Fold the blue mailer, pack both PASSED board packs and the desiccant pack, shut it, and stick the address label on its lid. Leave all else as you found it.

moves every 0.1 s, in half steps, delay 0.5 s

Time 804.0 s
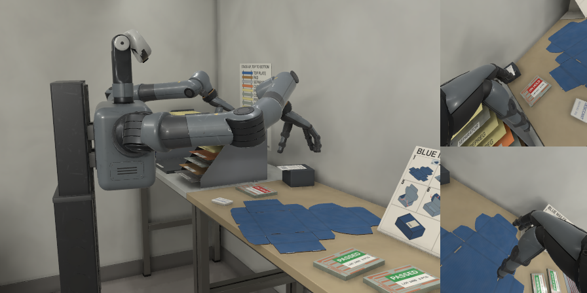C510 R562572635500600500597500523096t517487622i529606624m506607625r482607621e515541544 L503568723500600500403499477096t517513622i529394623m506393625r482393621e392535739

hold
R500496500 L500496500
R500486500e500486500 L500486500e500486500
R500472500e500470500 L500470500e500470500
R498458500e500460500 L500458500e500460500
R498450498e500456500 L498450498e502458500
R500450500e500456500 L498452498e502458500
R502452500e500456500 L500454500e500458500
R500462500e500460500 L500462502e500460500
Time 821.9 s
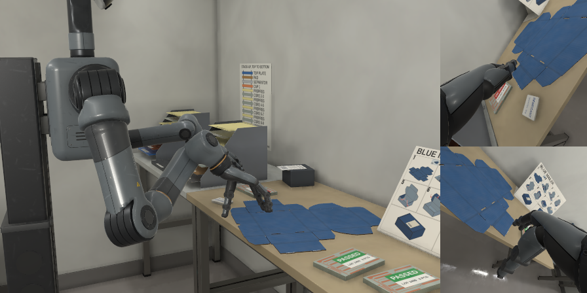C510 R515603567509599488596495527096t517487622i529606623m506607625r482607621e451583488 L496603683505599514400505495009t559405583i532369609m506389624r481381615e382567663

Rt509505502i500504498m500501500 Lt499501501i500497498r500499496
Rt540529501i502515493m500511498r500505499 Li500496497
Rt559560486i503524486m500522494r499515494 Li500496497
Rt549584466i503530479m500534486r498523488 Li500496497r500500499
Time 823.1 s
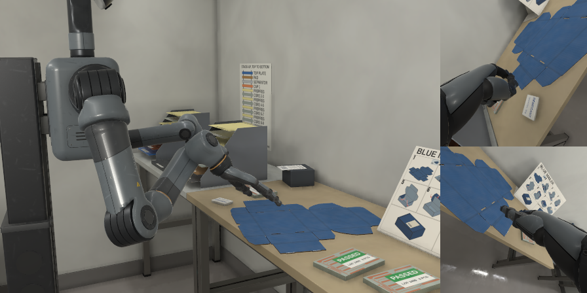C510 R515603567509599488596495527034t573592579i533639601m506646609r479637605e451583488 L496603683505599514400505495000t535423595i529394623m506459564r487463559e382567663

Rt484489506i499489505r502460441
Rt492495501i500495501m500498479
Rt497497502i500496501m500500494 Li500496497
Rt498498502i500502498m500501498r500500497
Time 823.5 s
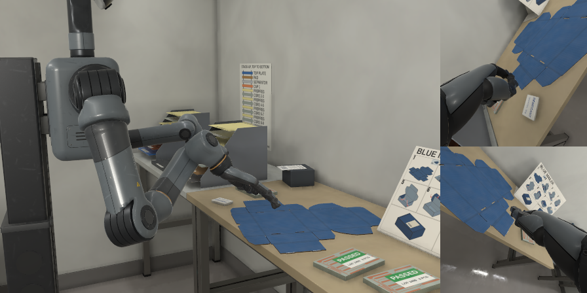C510 R515603567509599488596494527010t559595583i532631609m506611625r481619616e451583488 L496603683505599514400505495000t535423595i529394623m506459564r487463559e382567663

R506524504t498499500i500504497 L506526496
R513560511i501506497 L514560493
R515588515 L518588491
R513600515 L517598489
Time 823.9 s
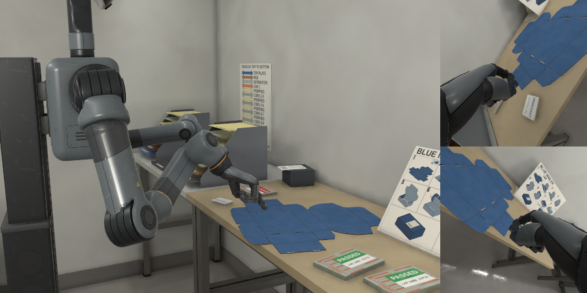C510 R515603567509599488596495527000t538579594i529608623m506540567r487537562e451583488 L496603683505599514400505495000t535423595i529394623m506459564r487463559e382567663

R507598512 L508596490
R500582508502500500500e498502502 L502582492502500500500
R496562504i500504497 L498562494
R500542502 L498544496
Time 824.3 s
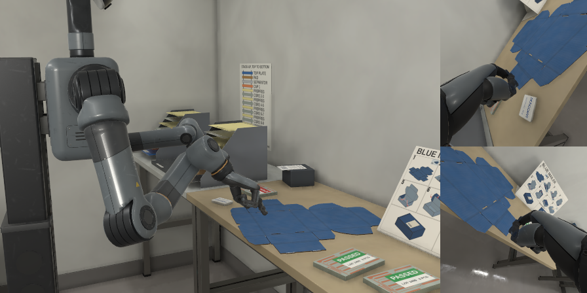C510 R516609568509599488596495527000t536577595i529606623m506541565r487537559e450583489 L497609682505599514400505495000t535423595i529394623m506459564r487463559e383569662

R500524502 L500526498i500496497
Ri500504497 Li500496497
Ri500503497 Li500497497
Li500497496
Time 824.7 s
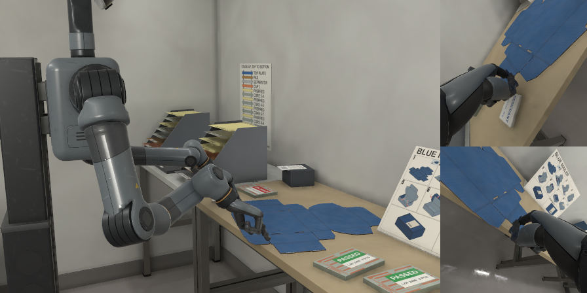C510 R518630571508599488596495527000t535577595i529606623m506541565r487537559e449584490 L500630680504599514400505495000t535423595i529394623m506459564r487463559e387574656

Ri500502497
R502508508i500501498 L498512496i500499497
R497504514498498504500 L496502494
R495502518i500501499 L498498490i500502501
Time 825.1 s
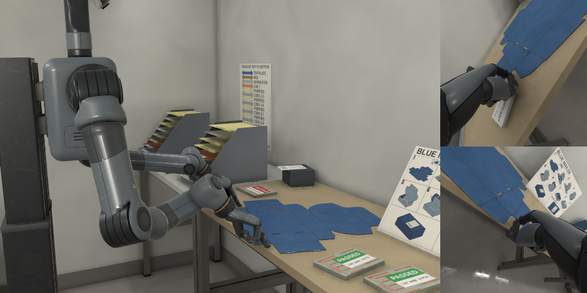C510 R517634571510599489596493527000t535577594i529608622m506541565r487537559e448584490 L500633680507599515400508495000t535423595i529392623m506459564r487463559e387576654

R495500518 L501498486i500503502
R497500514i500499500 L501500484i500503502
R497500512i500497501 L501500486i500503502
R500496510500498502500 L500498490i500503502
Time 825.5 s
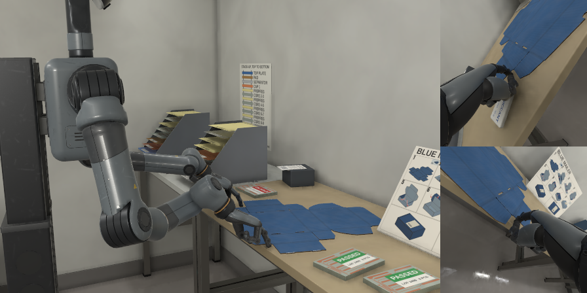C510 R517635572510599489596493526000t535577594i530612619m506541565r487537559e448584490 L500634680507599515400508495000t535422595i530387618m506459564r487463559e386576654

R498490508500494502500i500497502 L502492492498504502500i500503502
R498484510504492502500i500497502 L502486492494508502500i500500501
R499476512510492504500i500498502 L502478490490510500500i500500501
R499470516520490507500i500498501 L505472486480510499500
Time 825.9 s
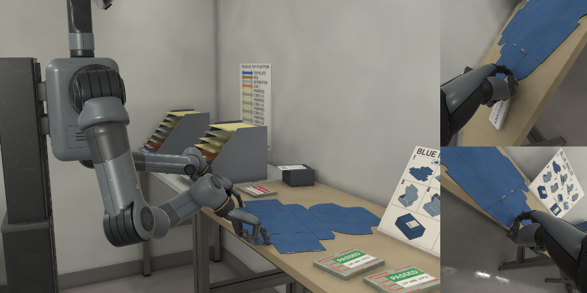C510 R517635575509599488596494527000t535577594i530613618m506541565r487537559e449585493 L500633677505599515400506495000t535422595i530388618m506459564r487463559e387577653

R497470520528486507500 L507472478472510501500i500497499
R495472528532484510500i500503499 L509474470466512500500
R492474538535484514500i501505499 L510480462460516500500
R488482547537482516500i501507499e507494482 L510490452460518502500
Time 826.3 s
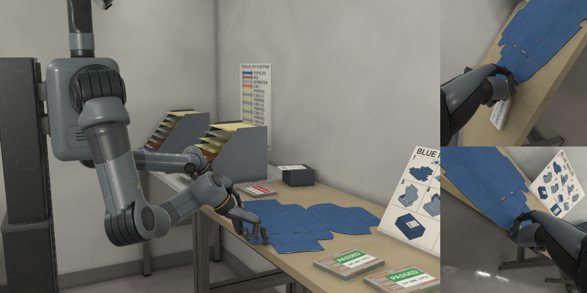C510 R517634575509599489596495528000t535577594i529607620m506541565r487537559e449585493 L500632677504599514400505495000t535422595i529393621m506459564r487463559e386576654

R500486536531484514500i500505499 L511486471466516502500i500496498
R500488534527486511500i501505499 L512488469470514503500t500501500i500498499
R496492534524486509500i501505498 L510492464474512503500
R496500532516488507500 L508498464484512501500
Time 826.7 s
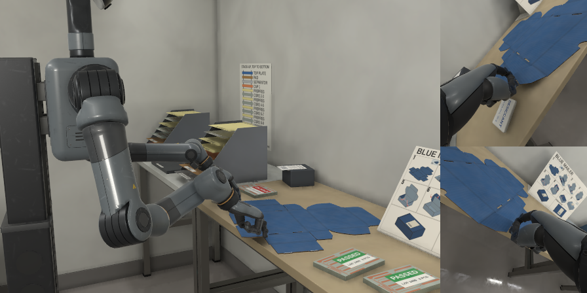C510 R518627577504600506595494530000t535577594i529602622m506541565r487537559e448584489 L501625676506600497400506497000t535422595i529397623m506459564r487463559e387572660

R498504534508488502500i500503499 L510506466492512502500
R498512534502488500500i500501500 L509514470498510502500i500500501
R499518530500490500500 L509518474500510500500
R499522524500490500500i500498500 L507522476500510500500
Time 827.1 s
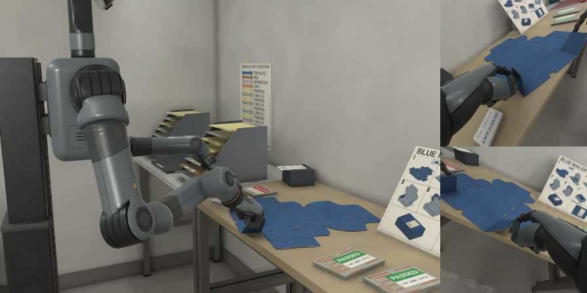C510 R516624587492595530592495539000t535577594i529610621m506541565r487537559e449583486 L503623666502595470400505507000t535422595i530390620m506459564r487463559e391569663

R499526518500490500500i500498500 L505526480500510500500i500499500
R499528514500490500500 L505528486500510500500
R501528512500490500500i500499500 L504528490500510500500i500499499
R504526508500490500500i500498501 L504526494500508500500
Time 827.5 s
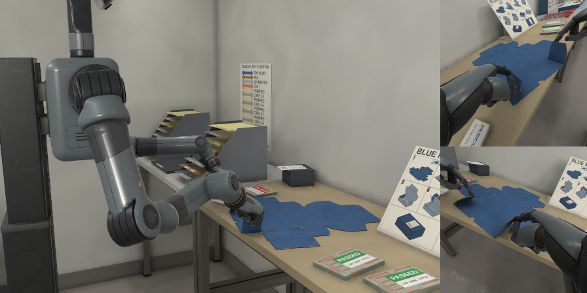C510 R515625594487592536588495546000t535577594i530614620m506541565r487537559e453583489 L504624659498593462401504515000t535423594i530389620m506459564r487463559e395570663

R502524502498492502500 L504522500500508500500
R502498490496498500500 L500496510504502500500i500502500
R503464476494506496500i500497501 L495462524508492498500i500504501
R510440458485516489500 L496438546518484495500
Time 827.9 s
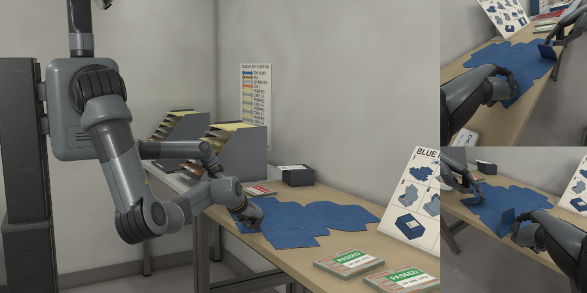C510 R515630598484592535585495553000t535577594i530612620m506541565r487537559e456582492 L506629654496593463403505523000t535423594i530388621m506459564r487463559e399571662

R521432443475524483500 L499432564528478491500i500503501
R537442436471526479500 L514444575535474490500i500503501
R557458441469524476500e516492497 L534460578537474488500i500502501
R578484456473520479500e531490512 L559484565531480488500i500499500
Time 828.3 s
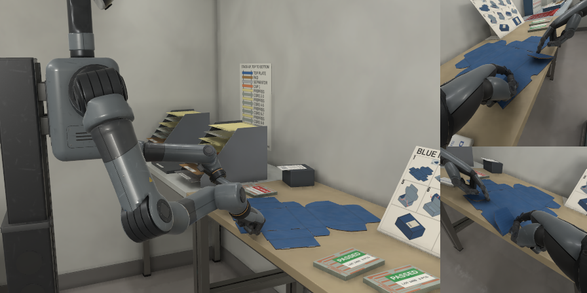C510 R516634599483593533582495557000t535577594i530612620m506541565r487537559e458582492 L506632654494593463404505528000t535423594i530387619m506459564r487463559e402572661

R595506475481516481500e539492526 L580506552525484487500
R599522491487512483500e540494534 L592522541519488489500
R598524497489510483500e542490538 L594526537517490489500
R598526495491510484500 L594528537515492487500
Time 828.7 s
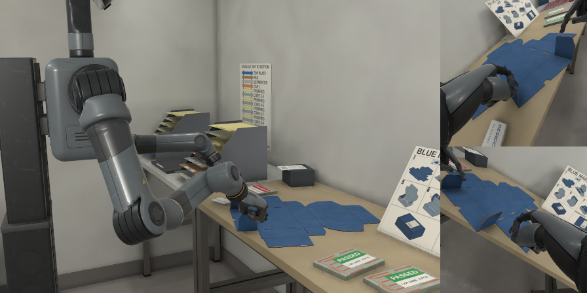C510 R520621587498598520589493545000t535577594i529609621m506541565r487537559e456581488 L507619667504598482401507514000t535423594i529391621m506459564r487463559e394568665

R598528495491508484500 L592530535515492487500
R580544498493508486500 L577544526514492491500
R556560501495506490500 L553560515510494493500
R528562503 L528562505
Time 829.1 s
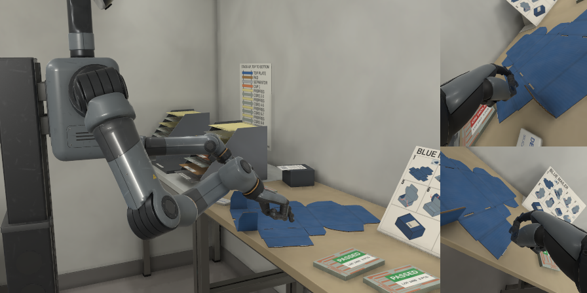C510 R540621580514599504593486535000t535577594i529609621m506541565r487537559e463580493 L523619680514599501401514503000t535423594i529391621m506459564r487463559e405570663

R506550504 L508550498
R496530502 L500530496502500498500
L496514498
hold
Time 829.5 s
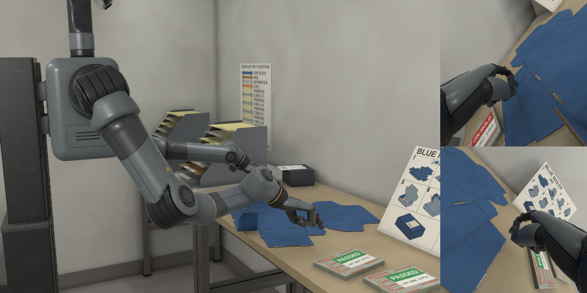C510 R561627578524597495593478530000t535577594i529610621m506541565r487537559e471577502 L542626689521597512402521498000t535423594i529390621m506459564r487463559e425569657

hold
R475506519502498500500 L496482504i500504502
R448508537504498500500i500497502e480512499 L486456507500500506500
R429508551506496500500 L453452512500500508500i500502501
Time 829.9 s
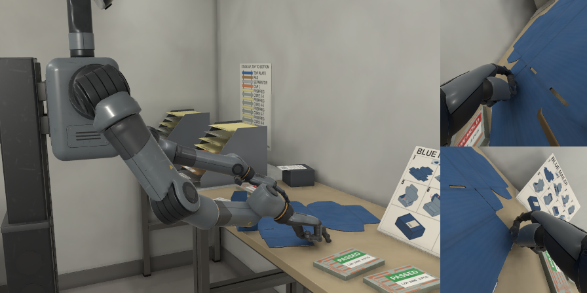C510 R564637579527596494593476529000t535577594i530611620m506541565r487537559e472577508 L546635689524596515403525498000t535423594i530388620m506459564r487463559e432568653

R421506552508496500500 L417470512499502512500i500499500
R421506550508496500500i499492503 L399484513499502512500
R430506549506496500500 L397490511499504512500
R444508541504496500500i499493503 L397492511499504514500
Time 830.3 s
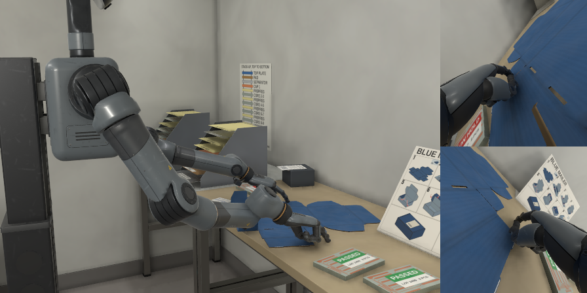C510 R562638580528596495592475529000t535577594i530613619m506541565r487537559e471578508 L545634690524596515403525498000t535423594i530389620m506459564r487463559e431568653

R458508530504496500500 L399496509497502514500
R475506517 L402504507497502514500
Ri499492502 L414516504499502512500
L448532501500502508500
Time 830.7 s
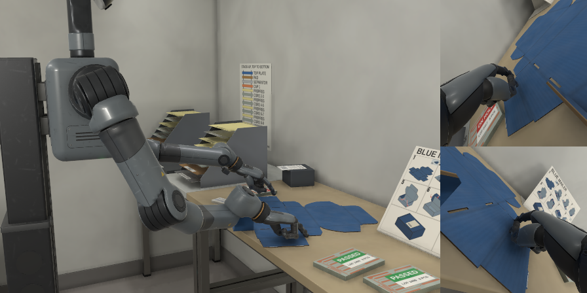C510 R549638589529596500592472529000t535577594i530614620m506541565r487537559e464582508 L533627692518597515402519498000t535423594i529390621m506459564r487463559e414571660

L482546495
L498534490
Ri499493502 L503514488i500499499
L501510486
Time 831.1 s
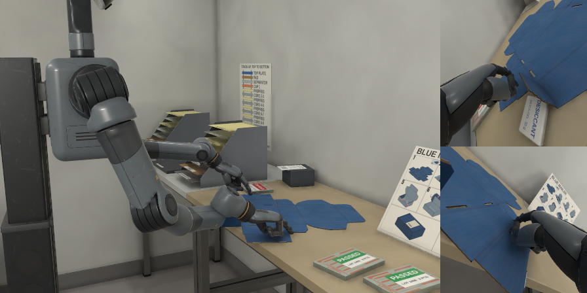C510 R539639597531595505591469530000t535577594i530612620m506541565r487537559e460583510 L508626694508599514400508501000t535423594i530390621m506459564r487463559e395569665

L501510484
Ri499493503 L501508484i500503501
L501506484
L500500490500502504500i500505502
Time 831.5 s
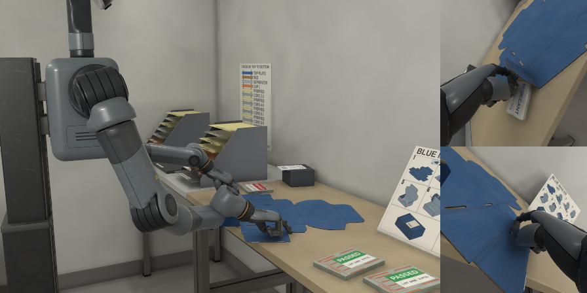C510 R539639597530595505590470530000t535577594i530610620m506541565r487537559e460583510 L501632693506599515400506501000t535423594i530389621m506459564r487463559e390569664

L500494494498504504500
L502486498494506502500i500505502
L504480496488508501500
L504474492480508503500i500499500
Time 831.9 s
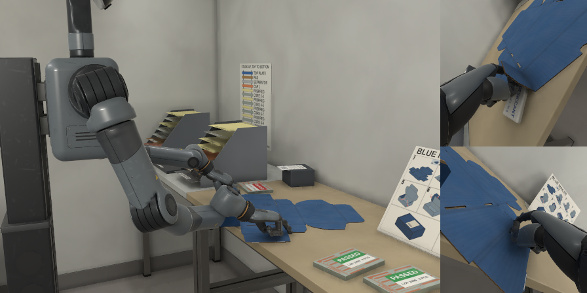C510 R539639597530595505590469530000t535577594i530610620m506541565r487537559e460583510 L501633691507599514400506501000t535423594i530387619m506459564r487463559e390570662

Ri499494502 L505472488472508503500
L505474484466508502500
L507478480464508502500e521490511
L507482474464508504500
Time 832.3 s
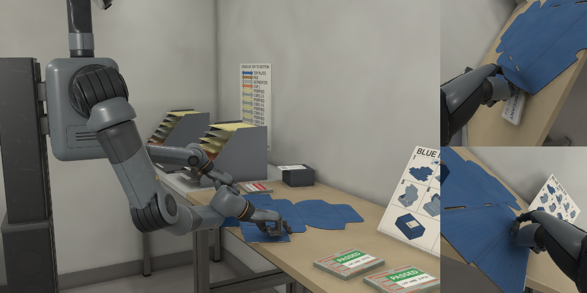C510 R539639597531595505590469530000t535577594i529610621m506541565r487537559e460583510 L501631689506599512400505503000t535423594i529391621m506459564r487463559e390569664

L508486468466510504500
L508492466472510505500
L508498464476510503500
Ri499495502 L508504466486510501500
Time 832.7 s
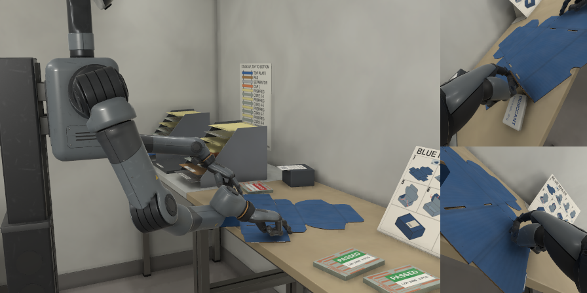C510 R539639597531595505590469530000t535577594i529610621m506541565r487537559e460583510 L502626686504600492400505508000t535423594i529390621m506459564r487463559e392564669

L508510468496512502500
L507514470500512502500
L507520474500510500500
Ri499495501 L507524478500510500500
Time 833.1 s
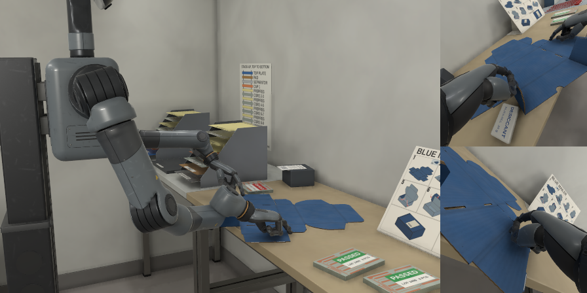C510 R539639597531595505590469530000t535577594i529610621m506541565r487537559e460583510 L503622678500595468401505514000t535423594i529390621m506459564r487463559e397564669

L507528482500510500500
L505528488500510500500
L502528492500508500500m500500501
L504528496500508500500
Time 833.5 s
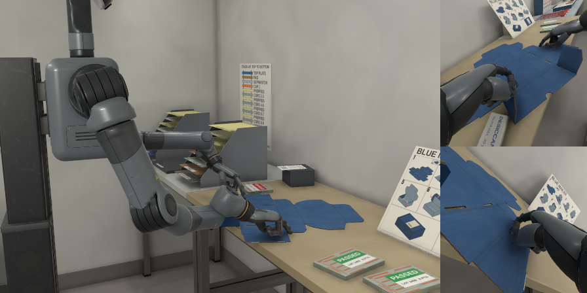C510 R538639597531595505590469530000t535577594i530610621m506541565r487537559e460583510 L504623672496593463402505522000t535423594i529390621m506459564r487463559e401565668

R498506500i499494502 L504520502500506500500
L501486514504498500500
L499452530510490497500
L500436550520482493500
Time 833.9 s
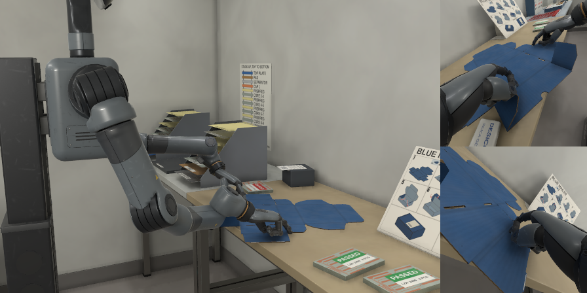C510 R538639597531595505590469530000t535577594i530610620m506541565r487537559e460583510 L506629667493593463405505530000t535423594i529390621m506459564r487463559e405567666

L507436566529478489500
L526446573535476486500
L545464570535476484500
Ri499494503 L567492557527480485500
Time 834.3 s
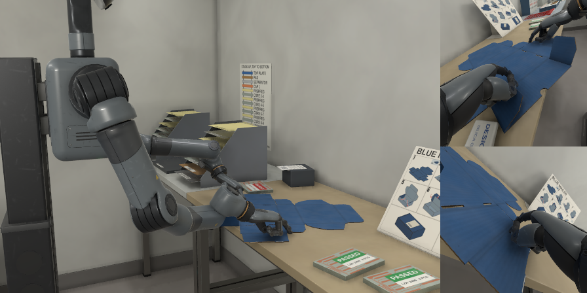C510 R539639597531595505590469530000t535577594i530610620m506541565r487537559e460583510 L506632668492593464406504533000t535423594i529390621m506459565r487463559e407567666

L586514544521486487500
L596524535517490487500
L597528531517492489500
Ri500495501 L597530529517492489500
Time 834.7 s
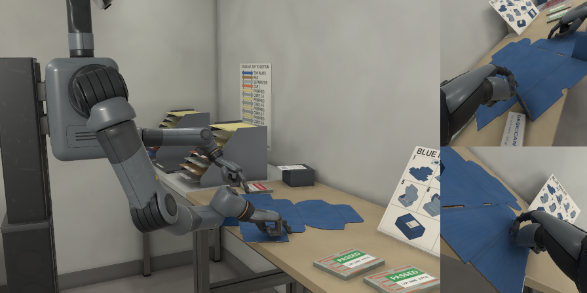C510 R538639597531595505590469530000t535577594i530610620m506541565r487537559e460583510 L509619682504599484402507519000t535423594i529390621m506459565r487463559e399563670

L593536527515492489500
L573552520510492491500
L548566510508494492500
L522560501
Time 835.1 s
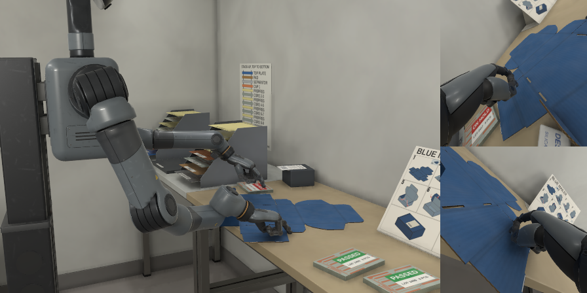C510 R538639597531595505590469530000t535577594i529610621m506541565r487537559e460583510 L526619693515599501402515509000t535423594i529390621m506459565r487463559e412564668

L504546496
L498526498502500500500
L498514498i500501500
hold
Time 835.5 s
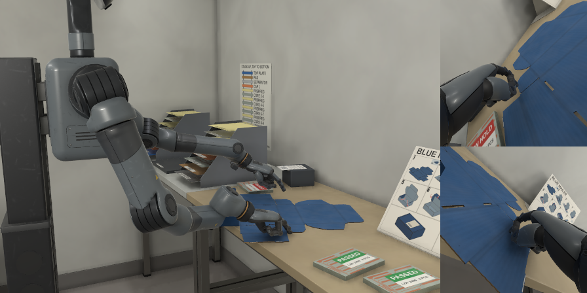C510 R538639597531595505590469530000t535577594i530610620m506541565r487537559e460583510 L545627699522597511403522504000t535423594i529390621m506459565r487463559e434561660

L500512498i500503501
Li500504501
Li500504502
L498508498
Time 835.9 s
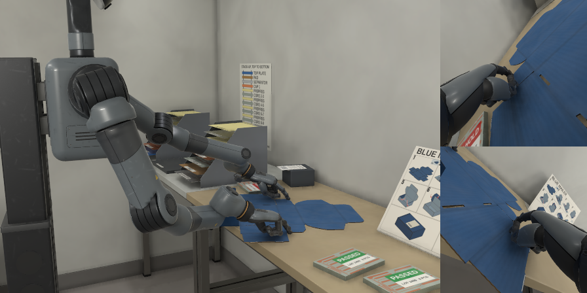C510 R538639597531595505590469530000t535577594i530610620m506541565r487537559e460583510 L548635700525596514403525504000t535423594i530388620m506459565r487463559e445556654

L498496498
Ri499495502 L496484502i500505502
L486478509500492504500
L473478515500486502500i500501500
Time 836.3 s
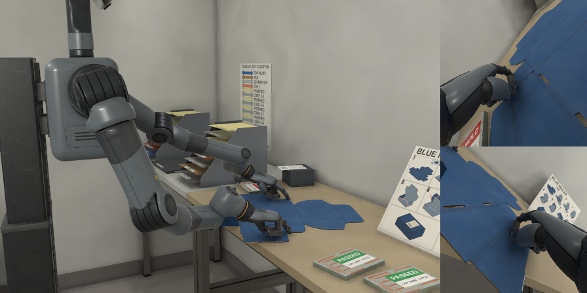C510 R538639597531595505590469530000t535577594i530610620m506541565r487537559e460583510 L548636700526596514403526504000t535423594i530388620m506459565r487463559e446556654

Ri500496502 L465490518500480500500i500498499
L463502518500478500500
L472520507500478500500
R500506500496504504500e510496506 L482528497500480500500i500499500
